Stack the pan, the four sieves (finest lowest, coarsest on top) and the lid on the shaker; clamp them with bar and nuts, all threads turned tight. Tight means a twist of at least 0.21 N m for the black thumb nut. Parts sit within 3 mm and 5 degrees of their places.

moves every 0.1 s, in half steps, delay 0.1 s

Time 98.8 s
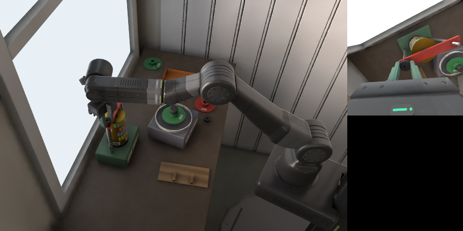C548 R448750461500600500563500577028e538679441

R504496501500612500500
R504496501500612500500
R504496501500614500500
R504496501500614500500
R504496501500612500500
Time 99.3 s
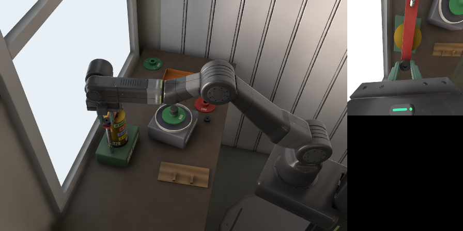C548 R448750461500600500597500475028e538679441

R504496501500612500500
R504496501500612500500
R506496501500614500500
R506496501500606500510
R506496501500568500500
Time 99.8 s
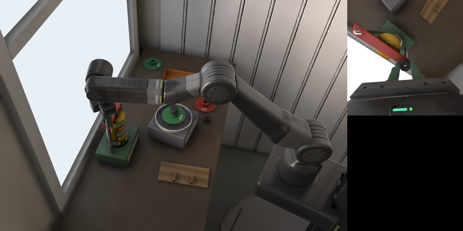C548 R447750461499600500538500408028e538679441

hold
R504496501
R502500500500492500500
R502500500500454500500
R502498500500412500500
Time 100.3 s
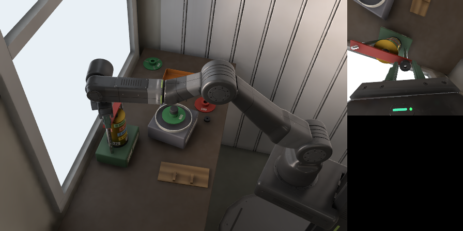C548 R448750462500600500532500405038e538678441

R502498500500392500500
R502498500500388500500
R504498501500388500500
R504498501500388500500
R504498501500386500500
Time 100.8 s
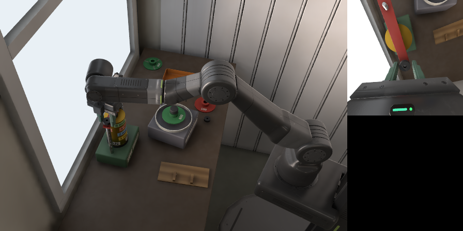C548 R448750462500600500594500467038e538679441

R502498500500386500500
R502498500500388500500
R502498500500388500500
R504498501500388500500
R504498501500388500500
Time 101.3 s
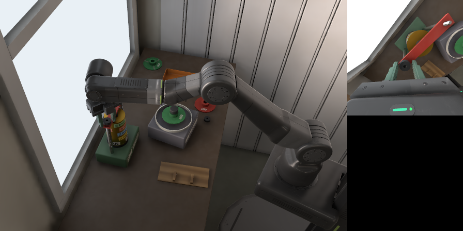C548 R448750462500600500570500572038e538679441

R504498501500386500500
R502498500500386500500
R502498500500388500500
R502498500500388500500
R504498501500388500500
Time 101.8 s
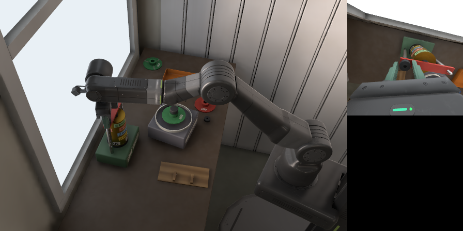C548 R448750462500600500474500597038e538679441

R504498501500388500500
R502496500500386500500
R502496500500386502500
R502498500500388502500
R504498501500388500500
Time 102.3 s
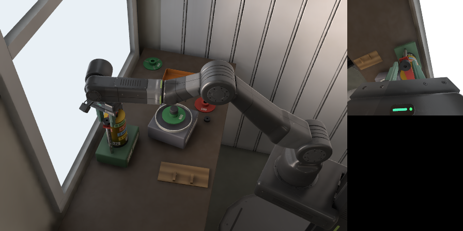C548 R448750461500600500407500537038e538679441

R504498501500388500500
R502498500500388500500
R504498501500388500500
R504498501500386500500
R502498500500386502500
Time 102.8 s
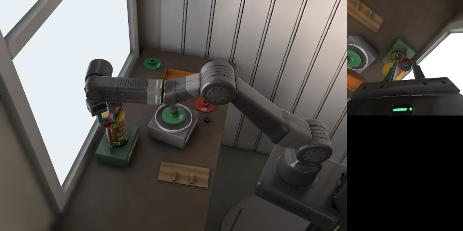C548 R448750461500600500420500439038e538679441

R502498500500394502500
R504498501500434500500
R504498501500476500500
R502498500
hold
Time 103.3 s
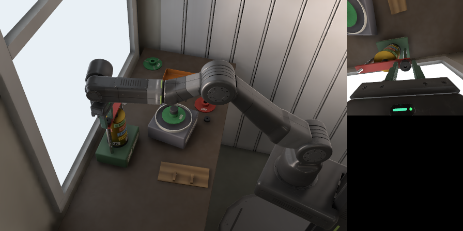C548 R448750461500600500470500405038e538679441

R504498501500500500478
R504498501
hold
hold
R501498502500508500500
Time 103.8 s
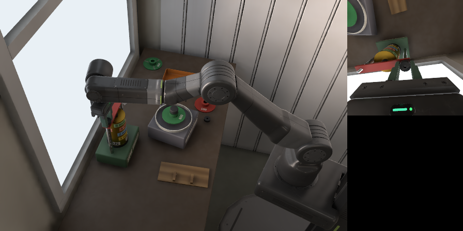C548 R448750461500600500470500405028e538679441

R501498502500546500500
R501498502500588500500
R501498502500610500500
R501498502502614500500
R503498503502614500500
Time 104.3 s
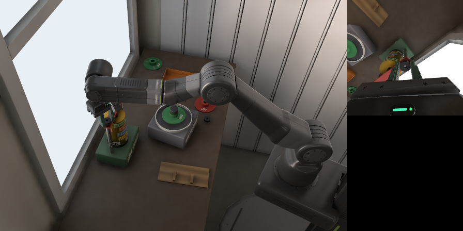C548 R448750461500600500420500441028e538679441

R503498503500614500500
R503498503500614500500
R503498503502614500500
R505498503502614500500
R505498503500614500500
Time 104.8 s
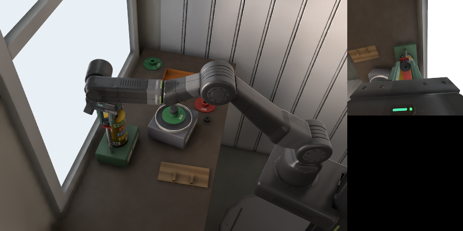C548 R447750461500600500412500548028e538679441

R505498503500614500500
R505498503500614500500
R505498503500614500500
R506498501500614500500
R506498501500614500500
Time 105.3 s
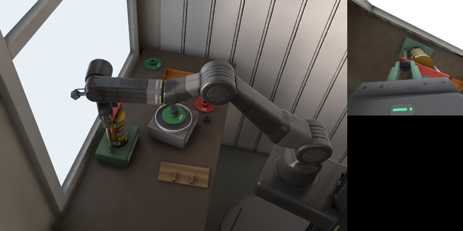C548 R447750461499600500495500600027e538679441

R506498501500614500500
R506498501500616500500
R506498501500616500500
R506498499500614500500
R506498499498614500500
